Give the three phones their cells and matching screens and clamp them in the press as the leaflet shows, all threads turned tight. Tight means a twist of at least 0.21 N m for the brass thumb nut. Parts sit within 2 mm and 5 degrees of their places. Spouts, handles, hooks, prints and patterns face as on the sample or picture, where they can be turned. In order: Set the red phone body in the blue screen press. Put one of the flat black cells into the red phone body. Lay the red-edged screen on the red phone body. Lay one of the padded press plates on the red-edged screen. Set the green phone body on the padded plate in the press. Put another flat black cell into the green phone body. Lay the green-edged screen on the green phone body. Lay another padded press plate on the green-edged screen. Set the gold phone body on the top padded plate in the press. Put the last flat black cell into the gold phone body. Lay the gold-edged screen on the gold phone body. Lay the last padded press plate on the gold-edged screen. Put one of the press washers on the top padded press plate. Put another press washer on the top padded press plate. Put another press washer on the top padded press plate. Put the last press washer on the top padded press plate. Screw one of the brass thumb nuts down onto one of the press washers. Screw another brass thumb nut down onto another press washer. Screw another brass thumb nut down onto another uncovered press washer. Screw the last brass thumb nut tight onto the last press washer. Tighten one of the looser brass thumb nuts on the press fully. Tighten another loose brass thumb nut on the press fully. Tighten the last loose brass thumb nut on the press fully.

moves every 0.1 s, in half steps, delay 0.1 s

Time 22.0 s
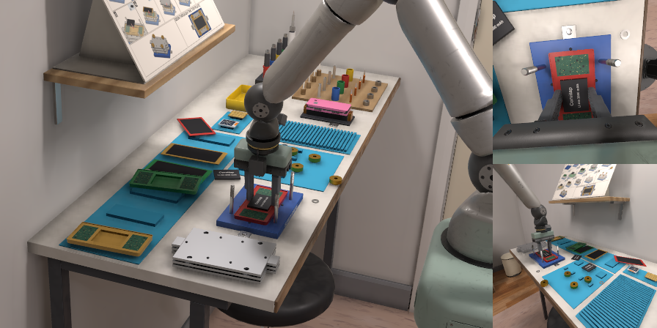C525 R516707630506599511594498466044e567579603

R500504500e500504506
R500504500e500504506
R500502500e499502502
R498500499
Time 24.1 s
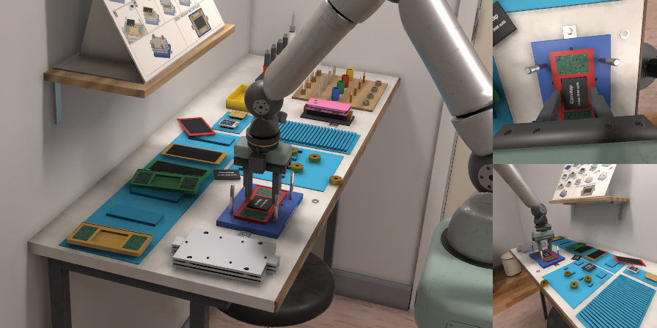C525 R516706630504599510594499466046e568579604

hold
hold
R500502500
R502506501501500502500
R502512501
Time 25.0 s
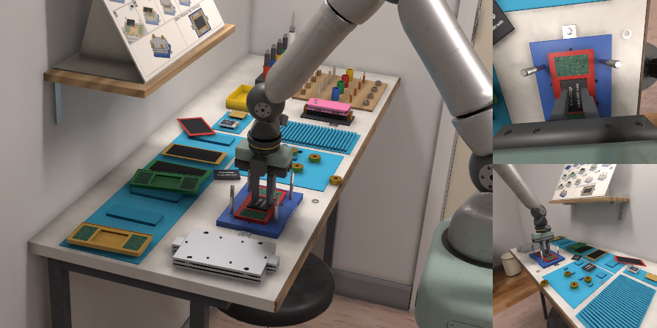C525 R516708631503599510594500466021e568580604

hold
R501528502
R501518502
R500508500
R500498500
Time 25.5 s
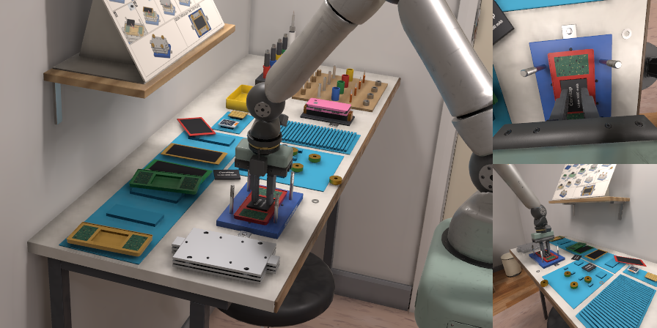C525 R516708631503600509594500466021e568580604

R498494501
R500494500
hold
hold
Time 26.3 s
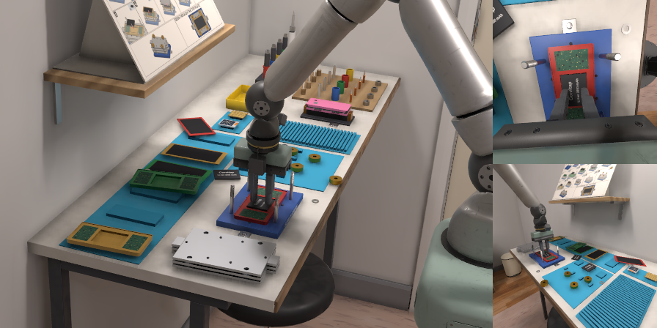C525 R515706627503600507594500467021e568579604

R487500458491500504500e504500507
R491502473492500502500
R494506485
R497508495
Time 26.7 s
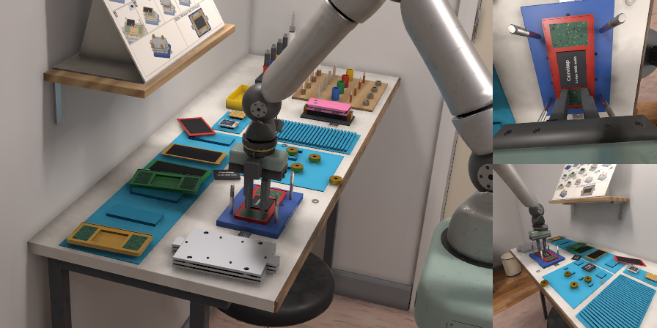C525 R512706620501600501594500466021e569579605

R500508500
R501506504
R501504504
R501502504
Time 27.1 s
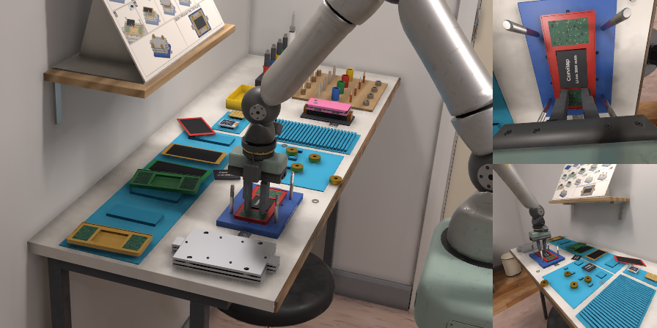C525 R512708620500600501594500466021e568580605

R503500503
hold
hold
R500496500
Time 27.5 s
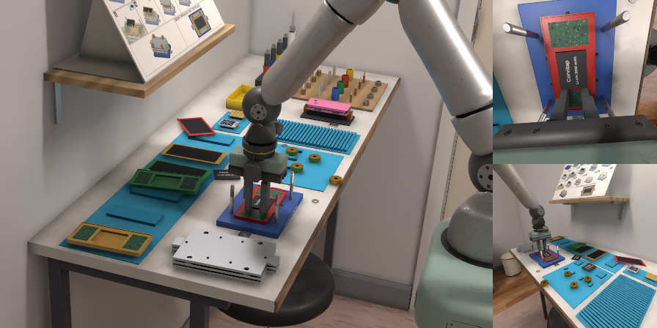C525 R512708620500600501594500466021e568580605

R500492500
R502492506
R504494515
R510498528
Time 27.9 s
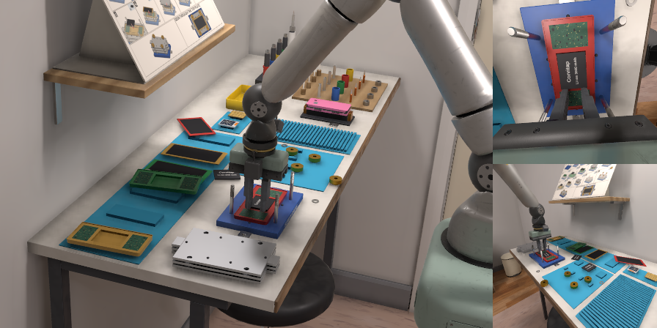C525 R513707621501600501594500466021e569579605

R512500538
R511502534
R509502525
R505502511
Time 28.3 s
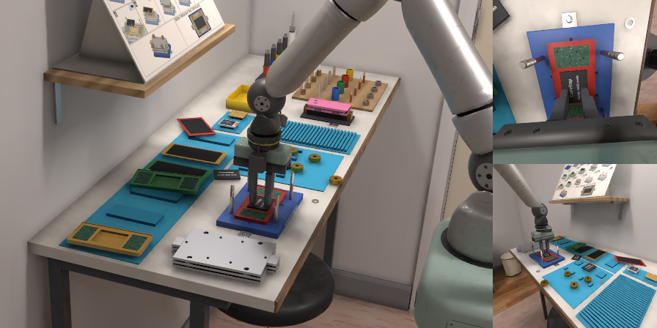C525 R515706628500600501594500466021e571579608

hold
hold
R495500483
R489498468
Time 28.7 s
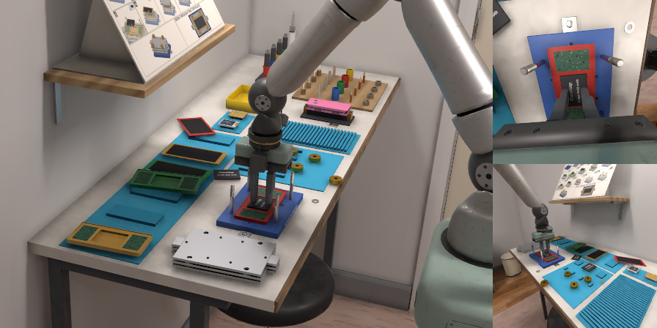C525 R515707629500600501594500466021e571580609

R485498460499500502500
R486500462
R491502473500500500500
R494504485
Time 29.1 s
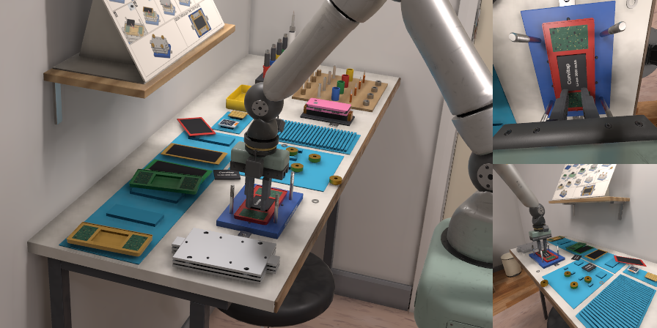C525 R512707620499600500594501466021e569579605

R499506496
R501508502
R501506504
R502502506
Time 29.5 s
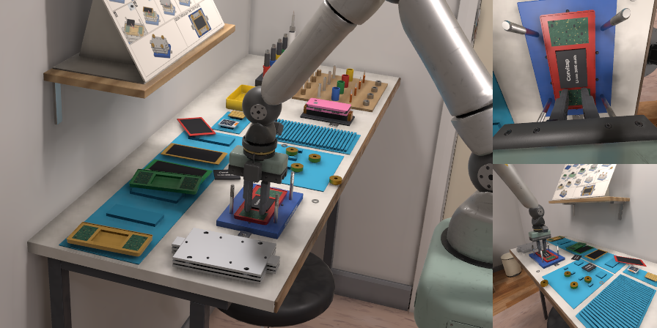C525 R512708620500600500594500466021e568579605

hold
R503502505
hold
R502500506
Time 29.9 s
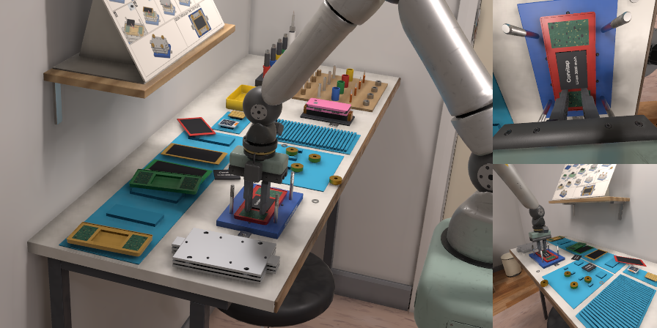C525 R512708620500600500594500467021e568580605

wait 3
R501500502
R499496498
R500492500
R503490503
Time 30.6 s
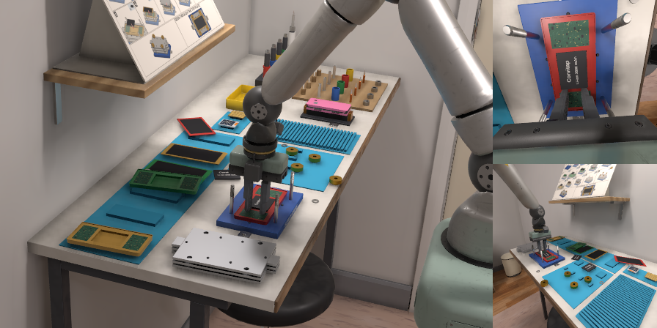C525 R512708620500600500594500466021e568579605

R508494521
R514498536
R513500540
R511502532
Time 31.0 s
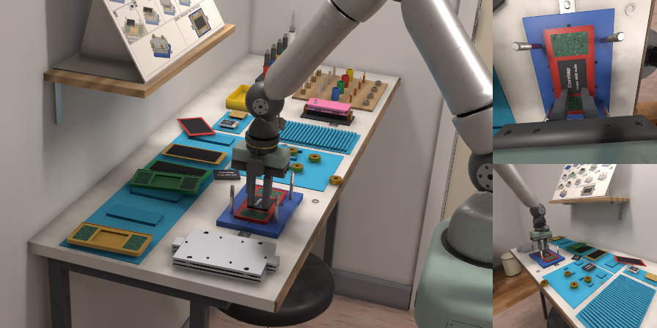C525 R514706624500600500594500466021e570579606

R507506519
R502508508
R501512502e499508511
R500518500
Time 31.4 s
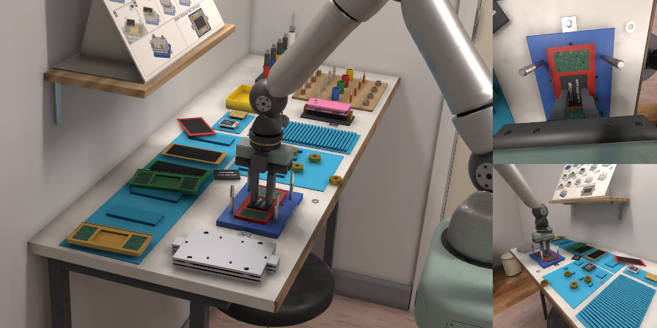C525 R515707629500600500594500466021e571580609

R502522499
R498502501
hold
hold
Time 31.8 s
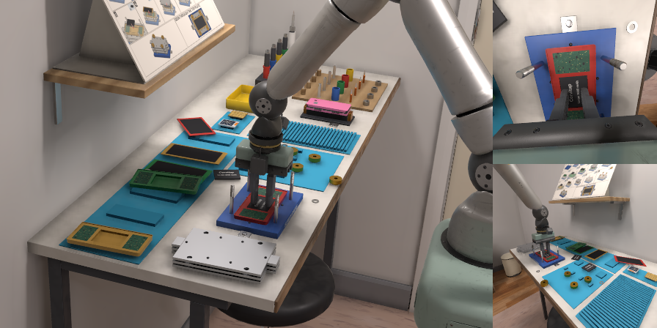C525 R515708629500600500594500466021e571581610

hold
hold
R500492500
R500486500
R499490498
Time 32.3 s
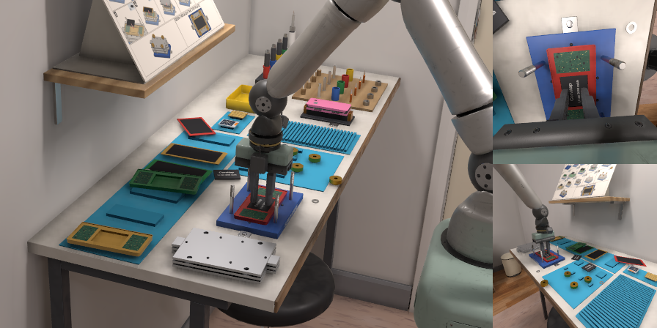C525 R515707629500600500594500466021e571580610

hold
R500500500
hold
R500496500500500500540
R500474500500500500540
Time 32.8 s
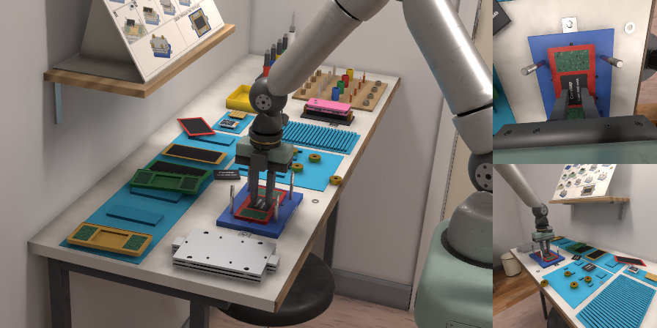C525 R515706629500600500594500466021e572580609

R499450504500500500539
R496436524504496499500
R490436548510490497500
R485462574515484496500
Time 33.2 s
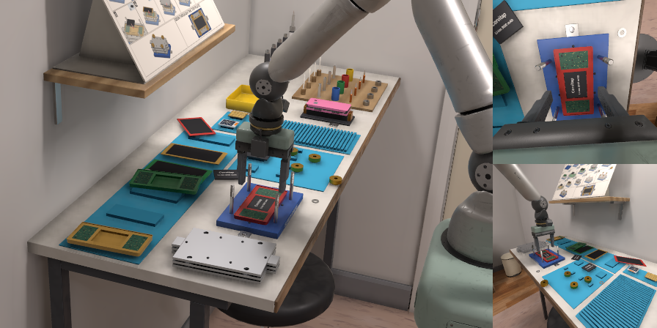C525 R515697631500600502595501468078e576576607

R480492596519482495500
R476510604521480494500
R476512604521480494500e471534532
R476512604522480496500e474534534
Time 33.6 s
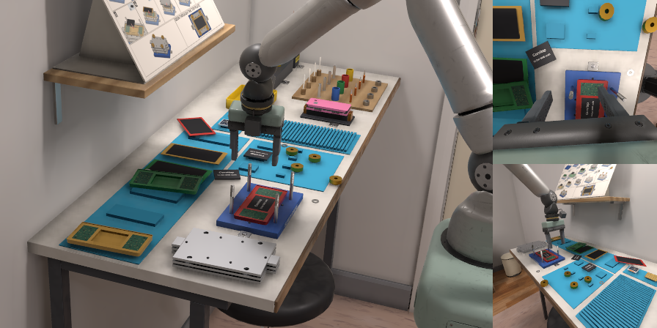C525 R511693651503599515598500481078e573579609

R476514606522480498500e475534529
R475514602523480500500
R475512602523480500500
R473512602523480500500
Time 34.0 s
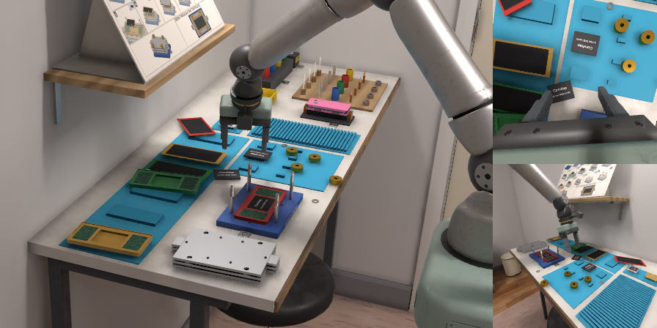C525 R506696674501595531600500496078e567587617

R473512602523478502500
R473512602521478503500
R473510602522480505500
R471512603522480505500
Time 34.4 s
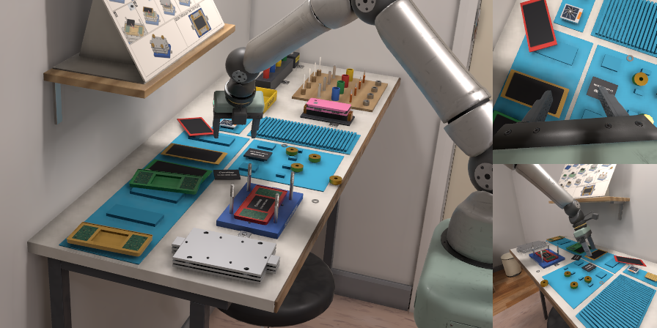C525 R500698696495589546599500512078e562596623

R466512598522480505500e488554540
R455512588518484506500
R441514574512488505500
R437514550507492502500
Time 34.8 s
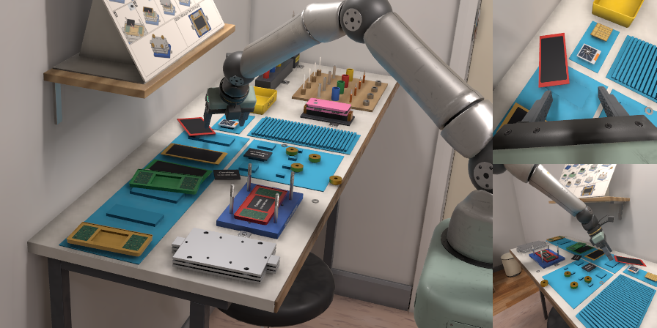C525 R493700718485581557597500525078e559608632

R444512529
R456506514
R473506509502500501500
R486502504
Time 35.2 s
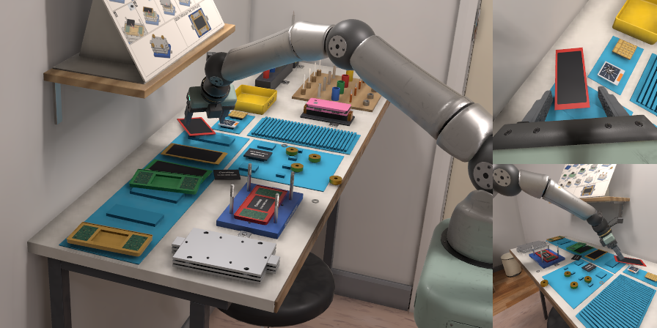C525 R481703726483579559596500528078e555623636

hold
R500500500
hold
hold
hold
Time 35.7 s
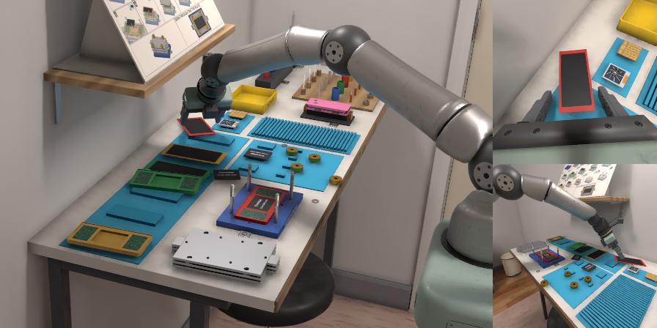C525 R479703726482578559596500528078e554625636

R495508520
R487518538
R488524542
R490520534501500502500
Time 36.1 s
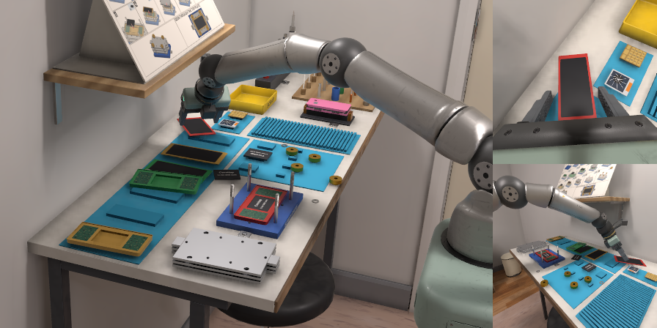C525 R478706732483579559596500528078e553632639

R494518522
R497518513
R499510504
hold
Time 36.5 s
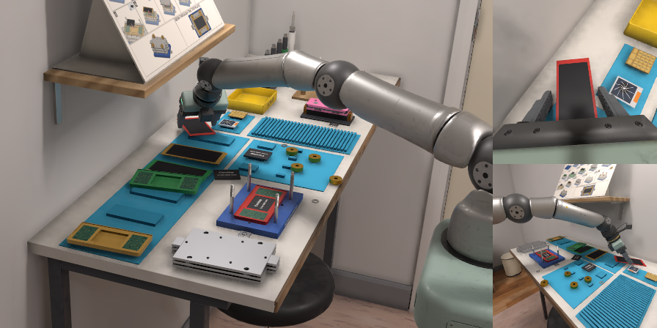C525 R477710736482578559596500528078e552644641

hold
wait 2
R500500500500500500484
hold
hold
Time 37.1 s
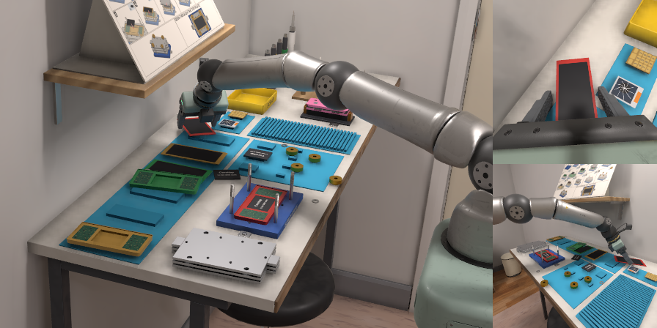C525 R477710736482578560596501528067e552645641

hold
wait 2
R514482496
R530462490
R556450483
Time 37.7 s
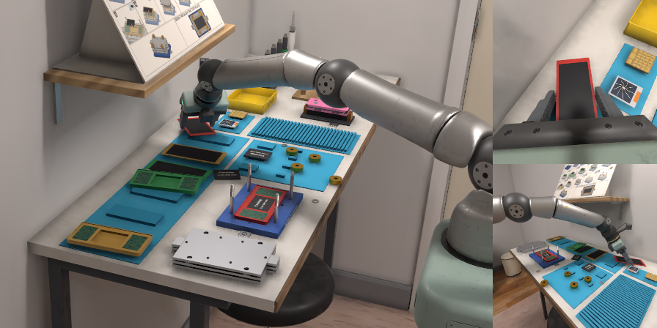C525 R477709736482578560596500528067e553641641

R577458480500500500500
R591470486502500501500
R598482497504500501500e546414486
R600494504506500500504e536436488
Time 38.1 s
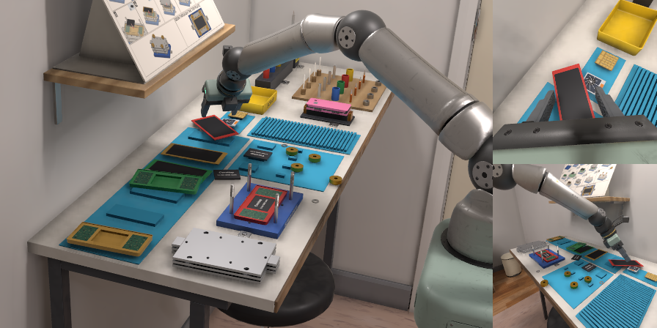C525 R493699732481577561596501529068e561615638

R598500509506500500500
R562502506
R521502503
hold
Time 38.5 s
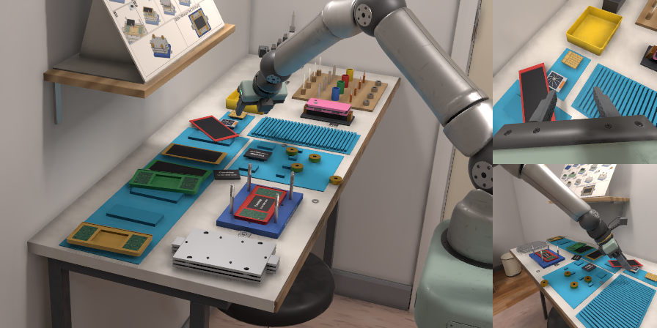C525 R512698733480574564596501529062e567604635

R500500500500500500516
R488504495497496497500
R465508486490490494500
R447512479485486490500
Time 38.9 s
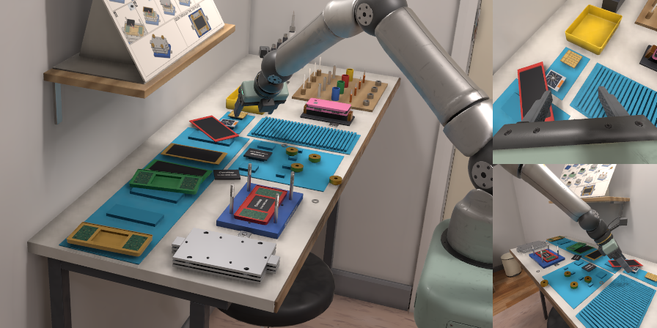C525 R511699733480575563595500530078e568604636

R435514474482480486500
R433512472482480486500
R445510479484482488500
R459508484489486490500
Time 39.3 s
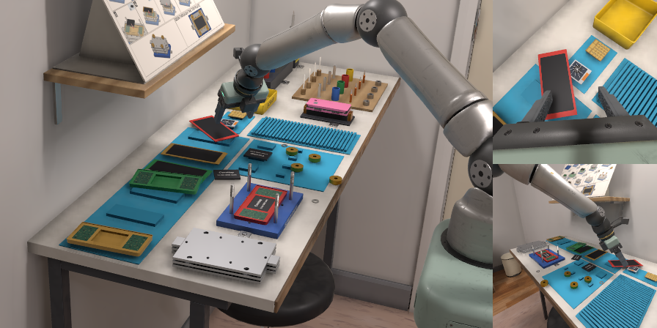C525 R498701728480584550590496542078e570613643

R475506490493492496500
R486504493498496499500
R495502497499498498500
hold
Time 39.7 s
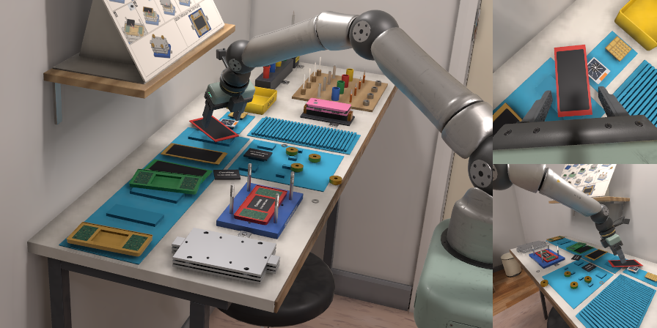C525 R492703725481588544587494549078e567619645

hold
hold
R490508517
R482516532
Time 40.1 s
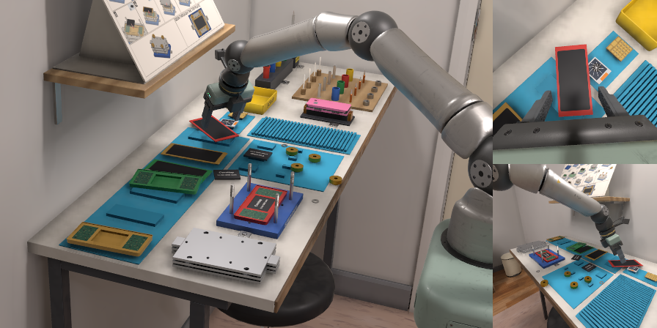C525 R491703726481588544587494550078e567619645

R480524532
R482520525
R488518518
R495516512
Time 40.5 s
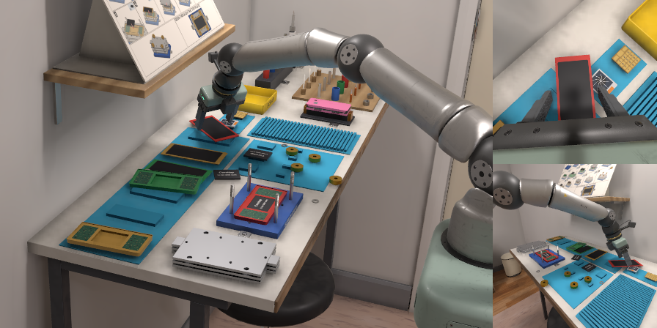C525 R487707732481588543587494550078e563632647

R499508504
hold
hold
hold
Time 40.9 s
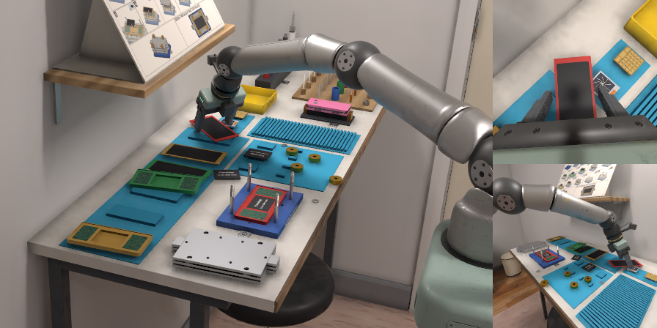C525 R487709733481588544587494550078e562636647

hold
R500500500501500502484
hold
hold
hold
